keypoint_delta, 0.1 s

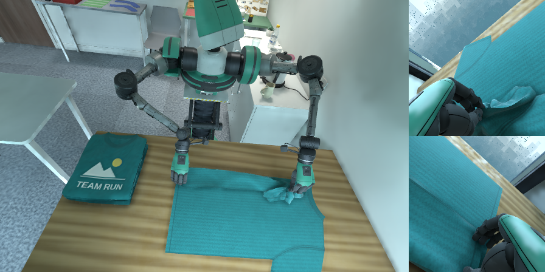R -18 810 424, -1 100 0, -2 0 -100, 46, tips 15 16 124, 22 77 126, 4 78 125, -12 78 122, -28 80 109. L 475 745 363, 1 100 0, 1 0 100, 0, tips 18 -53 119, 24 -60 126, 5 -55 125, -12 -50 122, -27 -52 109. Base. Camera 829, 8 76 64, 99 -10 0

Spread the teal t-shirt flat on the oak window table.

R495502500501500507500501498t500499501i500500499m500500500r500500500l500500500 L498512505500501501500501501t504471479i495530486m501512493r500499500l500500500 B500500500
